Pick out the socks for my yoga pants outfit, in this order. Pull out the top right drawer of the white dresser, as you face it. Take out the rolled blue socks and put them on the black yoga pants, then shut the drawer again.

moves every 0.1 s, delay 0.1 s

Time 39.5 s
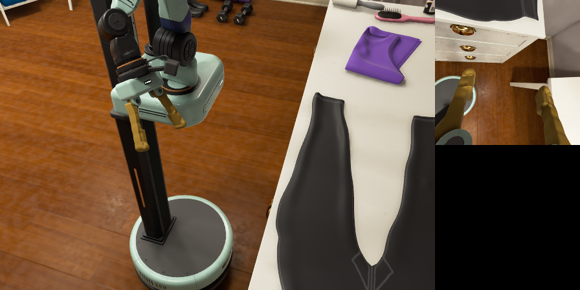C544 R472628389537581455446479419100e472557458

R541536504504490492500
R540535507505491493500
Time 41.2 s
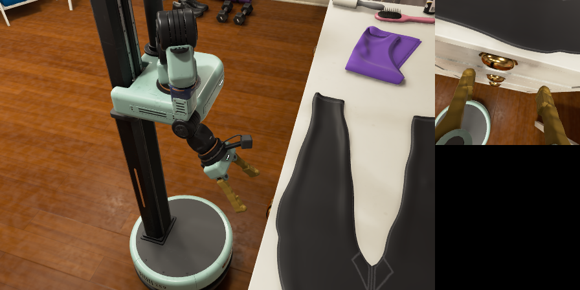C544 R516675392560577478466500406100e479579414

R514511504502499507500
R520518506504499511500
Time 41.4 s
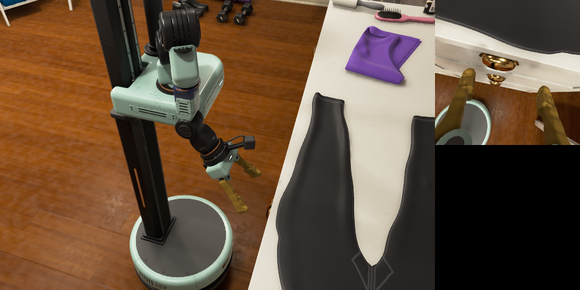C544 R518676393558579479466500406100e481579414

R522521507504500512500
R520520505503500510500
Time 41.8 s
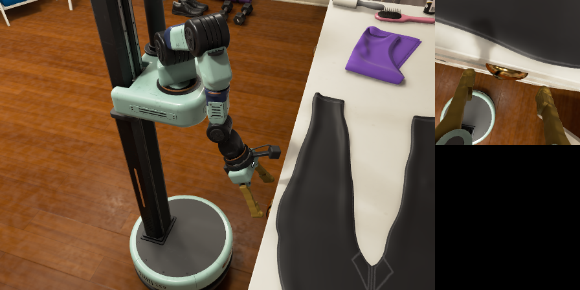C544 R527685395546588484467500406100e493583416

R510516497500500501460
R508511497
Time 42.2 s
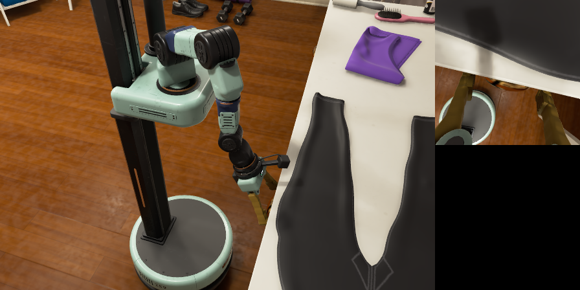C544 R531690394544588485467500405100e498589415

hold
hold
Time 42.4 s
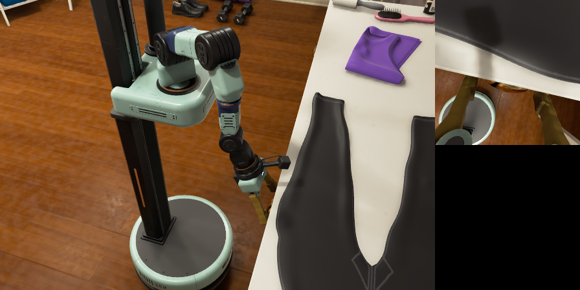C544 R531691394544588485467500405092e498590415

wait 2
R495500502
R489500504
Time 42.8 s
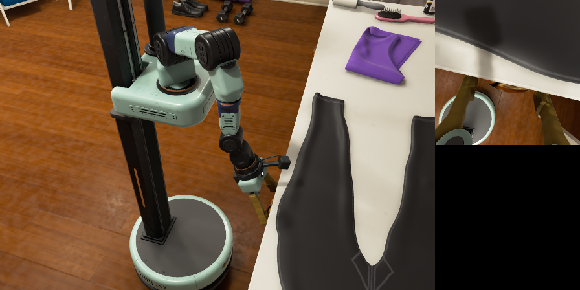C544 R531691394544588485467500405092e498590415

R484500505
R480500507
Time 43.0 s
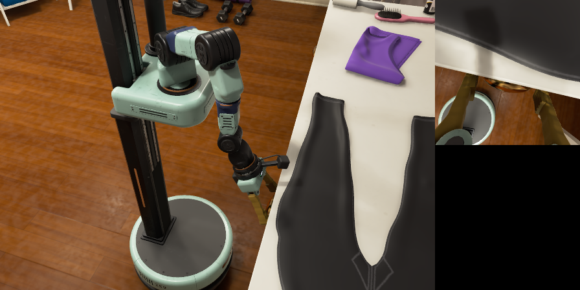C544 R531691394545588484467500405092e497589414

R476500508501500502500
R474500509
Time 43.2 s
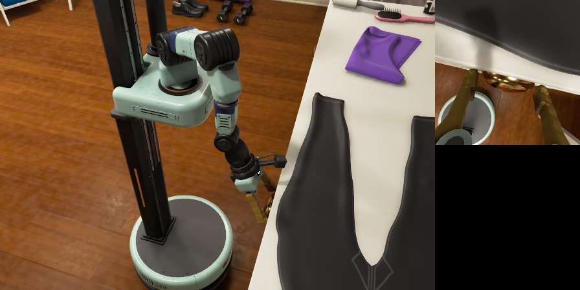C544 R529691395545588484467500405092e496589414

R474501508501500502500
R475501508
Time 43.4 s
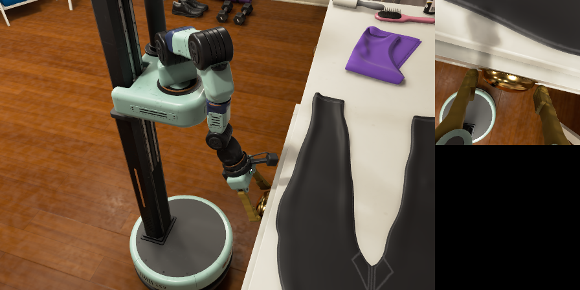C544 R523691397544588484467500405092e493588413

R473501509501500502500
R468502511501500502500
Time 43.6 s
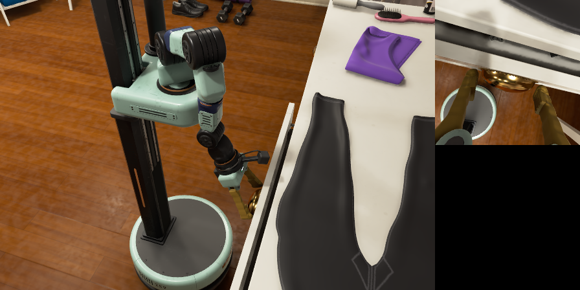C544 R518691398544589484467499405092e490588412

R463502512502500503500
R458503514502500504500
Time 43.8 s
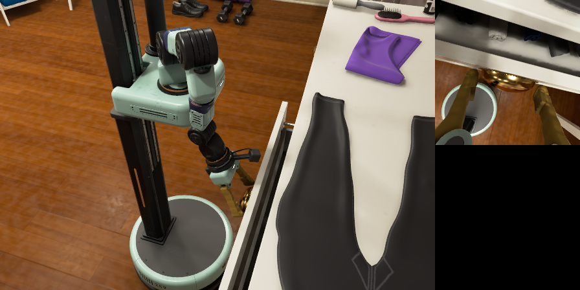C544 R512691400543589484467499405092e486587411

R456503514502500504500
R454503515502500504500
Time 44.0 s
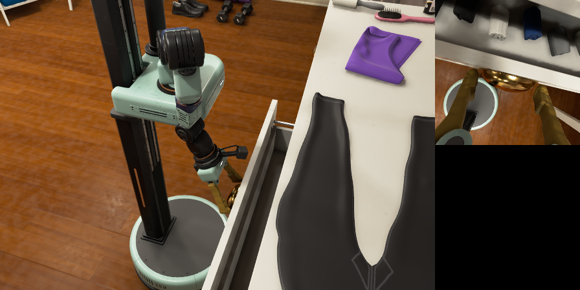C544 R504691403541590485468499405092e480587409

R454503515503501504500
R453503515503501505500
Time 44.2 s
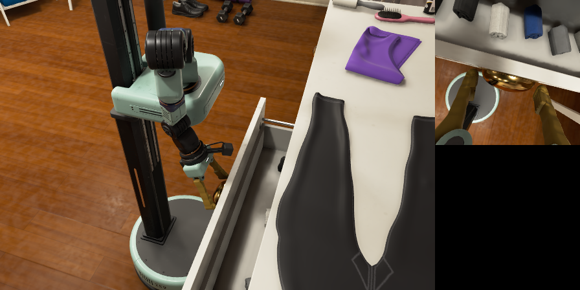C544 R495691406540591486468499405092e471587409

R454503515503501505500
R455503515503501505500
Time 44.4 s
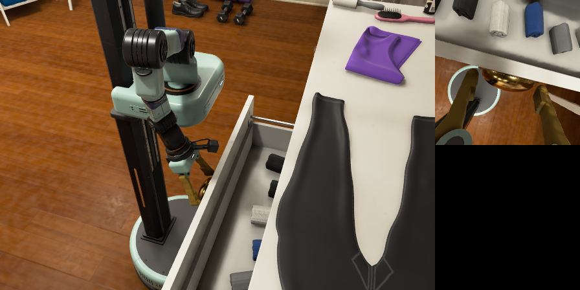C544 R485691410537592487468499405092e461586410

R458503514503501505500
R464503512503501505500
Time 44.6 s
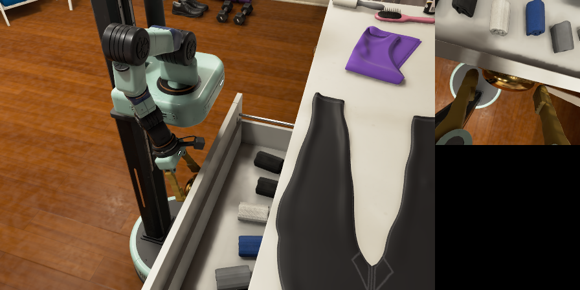C544 R476691413535593487468499405091e452585414

R473503510503501504500
R481503507502501503510
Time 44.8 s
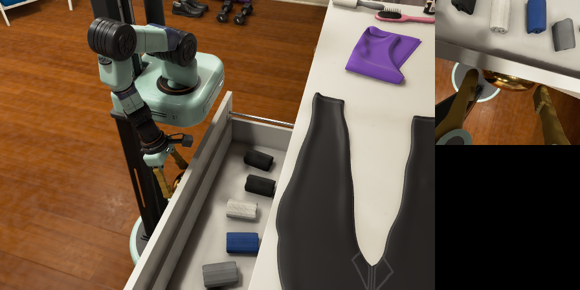C544 R468691415532594488468499405091e446585418

R490502504502501502500
hold
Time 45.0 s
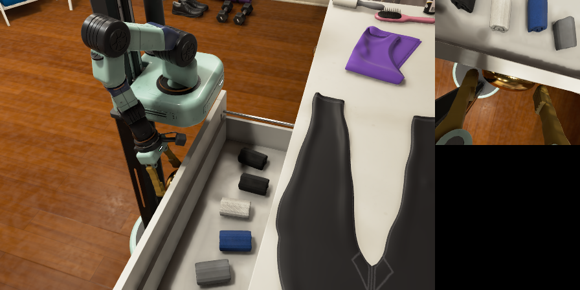C544 R464691417531595489468499405091e443584420

hold
hold
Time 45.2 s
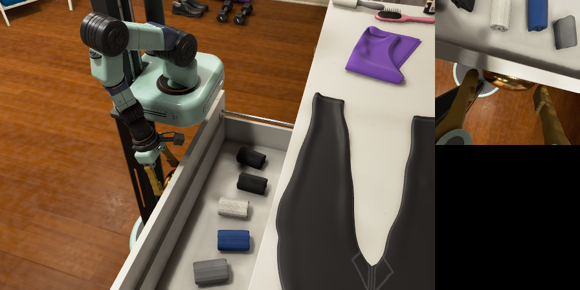C544 R464691417530595489468499405091e443584420

hold
hold
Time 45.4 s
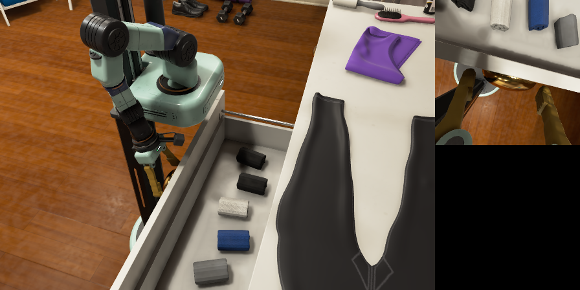C544 R463691417530595489468500405100e443584420

hold
R499493500
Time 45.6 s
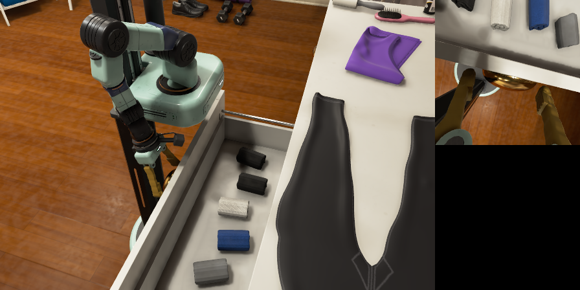C544 R463691417530595490467500405100e443584420

R497484500501500499500
R496477500
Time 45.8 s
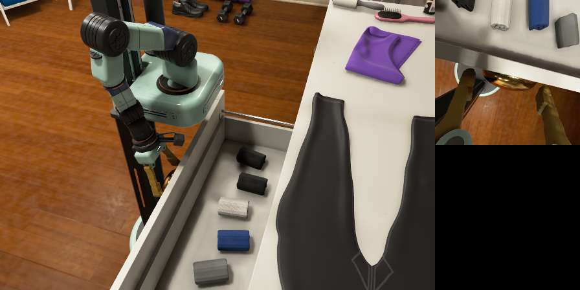C544 R463690417529595490467500405100e444583420

R497474499501499498500
R503471495501499497500
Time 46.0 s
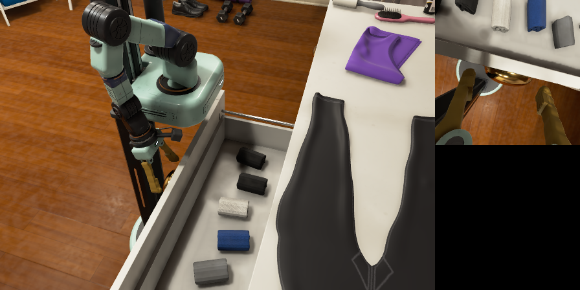C544 R462685417530595491467501405100e445578424

R512471491502499496496
R527480484501500496500
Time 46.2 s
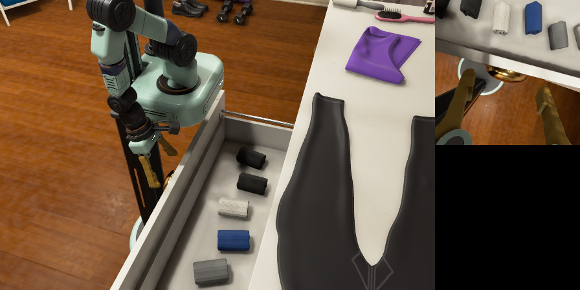C544 R463679416532594491468502405100e448573427

R539492476500499495488
R540501470497495495500
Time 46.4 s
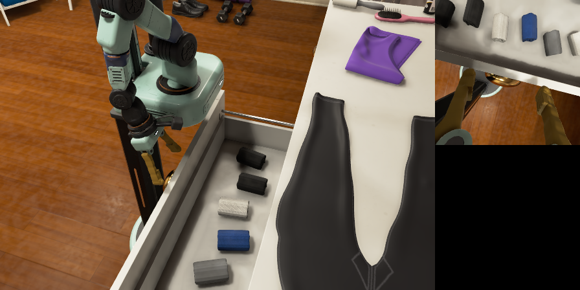C544 R467674413534594492469504405097e454570428

R534506467494491495492
R526513468491488495500
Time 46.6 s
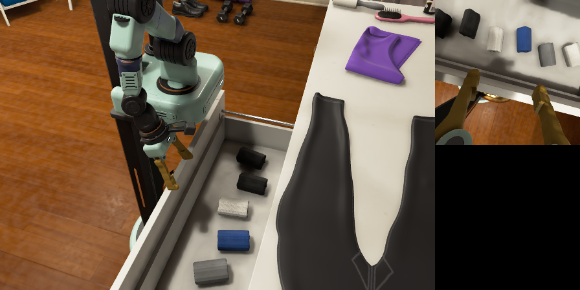C544 R476675407537593493472504404088e459571424

R523520471491487496500
R523531478493491497500
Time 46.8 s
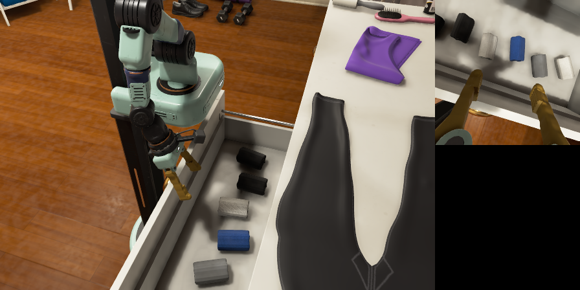C544 R482677400540591491480499402080e462575419

R524541486496495498500
R523546492497497499500
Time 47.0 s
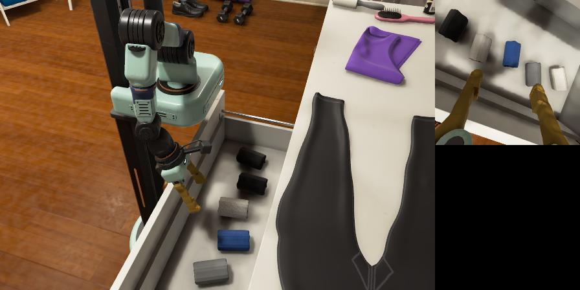C544 R487684395543590490488495401080e464581413

R522545494
R518537495498499500500
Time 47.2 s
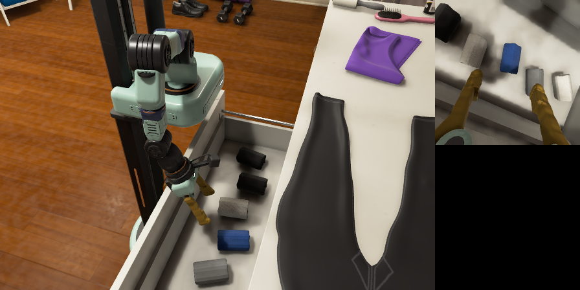C544 R492694394544589490490494401080e467591407

R514528496498499500500
R508516498
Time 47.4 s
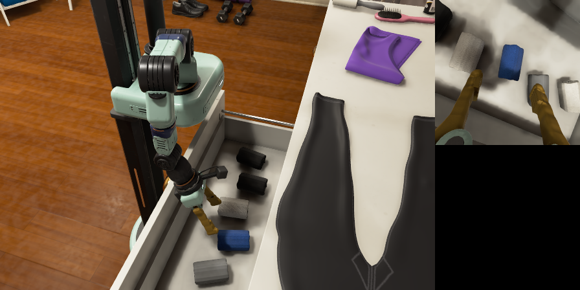C544 R496702392544589490491493401080e470599404

hold
R500500499
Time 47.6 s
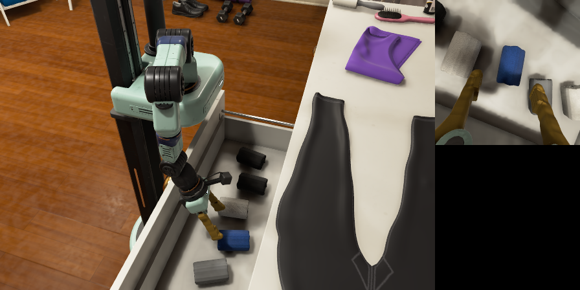C544 R498706392544589489492492401080e472603403

hold
R501502499500499500495
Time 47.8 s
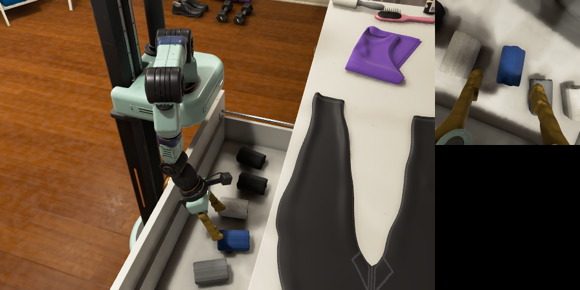C544 R498706392544589489492492401080e472603403

R508510497500498500500
R515519495500497500500
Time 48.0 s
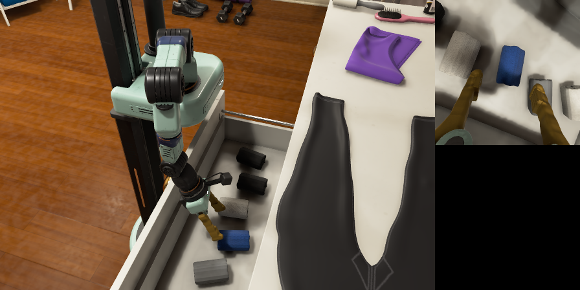C544 R498706392544589489492491401080e472603403

R518526494500497500500
R518528495499498500500
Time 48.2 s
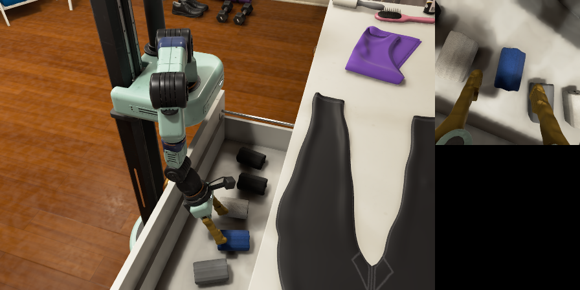C544 R501710391544589490494492400077e475607403

R515527496
R512523497500500499460
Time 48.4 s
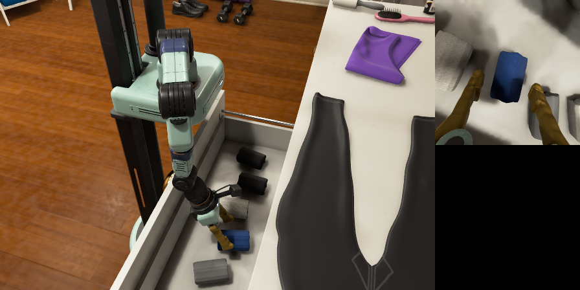C544 R505717390544589491496492400075e478613403

R508515498500500499460
R504507499499500500473
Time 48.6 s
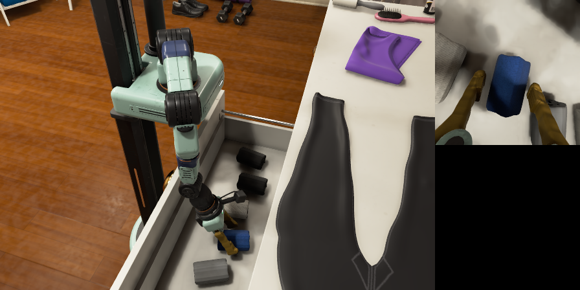C544 R508722389544589491496492400061e480619403

hold
hold
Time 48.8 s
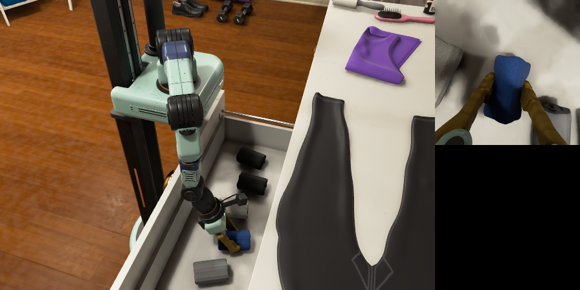C544 R508723389545589490497491400037e481621404

R496492501
R490481502500500500496
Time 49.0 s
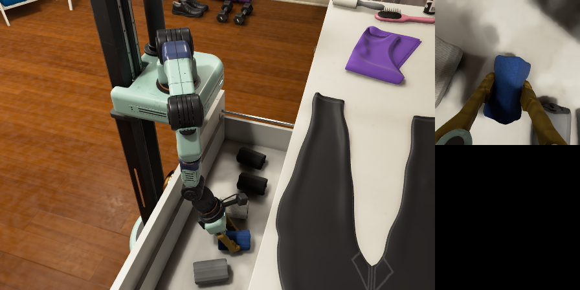C544 R508723389544589490496491400037e481621404

R484469503
R480459504
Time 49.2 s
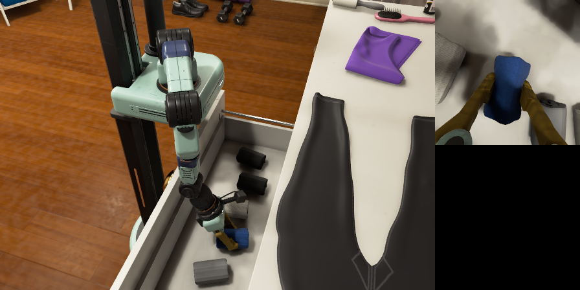C544 R506719389544589490496491401036e479617403

R480453504
R484451504501500500500
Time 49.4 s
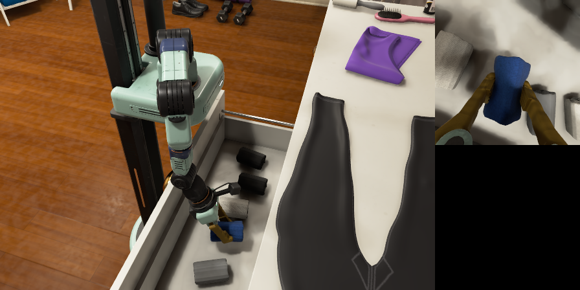C544 R502711390544589489496490401036e476608403

R495449501501502500500
R506449498501504500500
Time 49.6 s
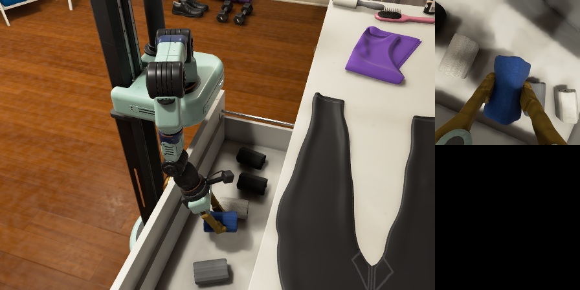C544 R498700390544589489496490401035e472598404

R516450496501505500500
R523452494501505499500
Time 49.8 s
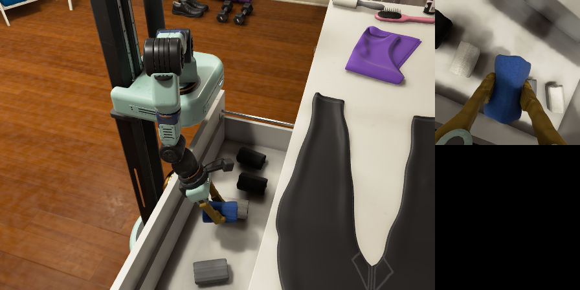C544 R499689390544589488493491401035e473587409

R529455493500505499500
R532458491500506499500
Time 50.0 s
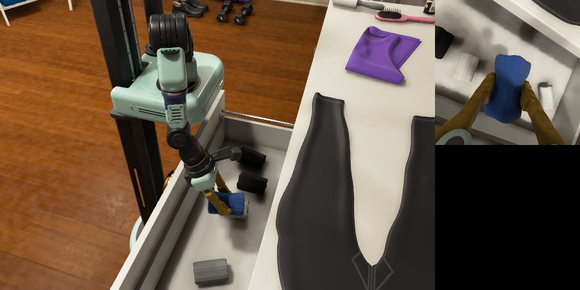C544 R504679389543589487489491401035e477579414

R538465489500507499500
R544473487500507499500
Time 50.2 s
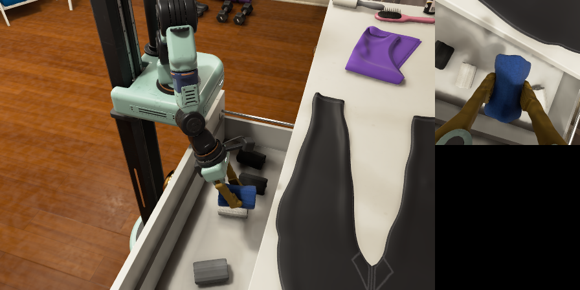C544 R510670387542589485485491402035e480573420

R550483486500507499500
R552491485500507499500
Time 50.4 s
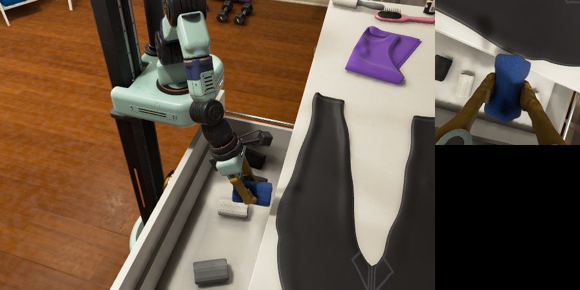C544 R519665384541589483480491403035e484571423

R552498485500506499500
R550501485500506498500
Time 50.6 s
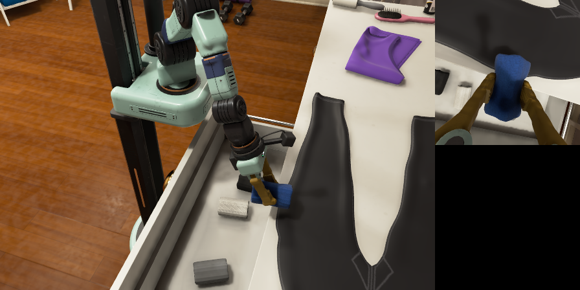C544 R530663381540590481475491404035e490573423

R542501488500505498500
R531500491499504499500
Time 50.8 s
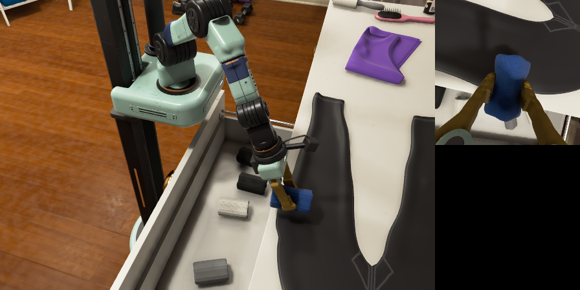C544 R540663378539590480471491405035e496578422

R517499495
R507499498
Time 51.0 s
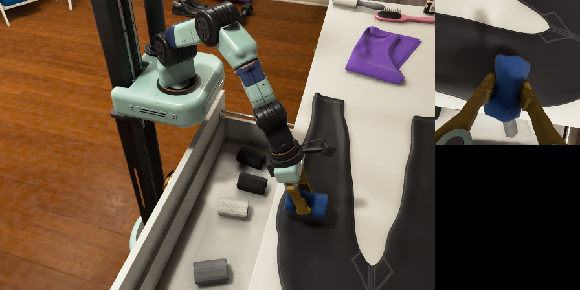C544 R547664375539590478468491406035e499581421

hold
R500500500500500499500
